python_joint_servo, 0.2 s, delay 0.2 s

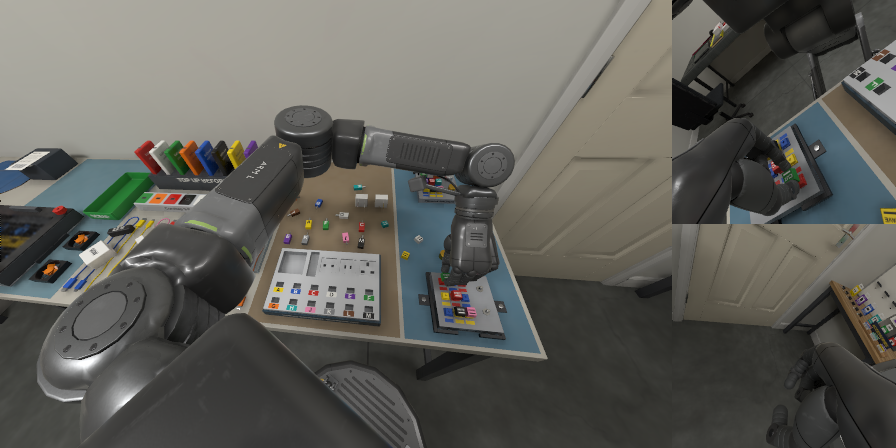R joints 103 107 -89 129 71 -66 37, 360 -457 122, 0 0 -100, 98 -20 0, 10, tips 18 29 107, 18 65 108, 7 43 74, -10 40 66, -21 39 59. L joints 96 21 -97 86 128 -81 -90, 402 14 57, 0 0 -100, 86 50 0, 3, tips 16 -34 124, 16 -61 125, 7 -44 66, -10 -42 59, -22 -40 54. Torso joints 219. Base. Head 37 46. Camera 112 47 499, 47 42 -77, 60 -80 -7
right.servo_j([1.791, 1.863, -1.561, 2.245, 1.238, -1.146, 0.649])
right.gripper.move(0.010)
right.move_thumb(0.018, 0.029, 0.107)
right.move_index(0.018, 0.065, 0.108)
right.move_middle(0.007, 0.043, 0.074)
right.move_ring(-0.010, 0.040, 0.066)
right.move_little(-0.021, 0.039, 0.059)
left.servo_j([1.676, 0.362, -1.689, 1.502, 2.226, -1.415, -1.567])
left.gripper.move(0.003)
left.move_thumb(0.016, -0.034, 0.124)
left.move_index(0.016, -0.061, 0.125)
left.move_middle(0.007, -0.044, 0.066)
left.move_ring(-0.010, -0.042, 0.059)
left.move_little(-0.022, -0.040, 0.054)
torso.move(0.219)
base.move(0.000, 0.000, 0.000)
head.move(0.650, 0.799)

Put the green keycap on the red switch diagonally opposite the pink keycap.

right.gripper.move(0.011)
right.move_index(0.017, 0.064, 0.108)
right.move_middle(0.007, 0.044, 0.074)
right.move_ring(-0.010, 0.041, 0.066)
left.servo_j([1.672, 0.357, -1.690, 1.494, 2.223, -1.426, -1.583])
left.gripper.move(0.000)
left.move_thumb(0.017, -0.040, 0.123)
left.move_index(0.016, -0.054, 0.124)
left.move_ring(-0.010, -0.041, 0.059)
left.move_little(-0.021, -0.041, 0.054)
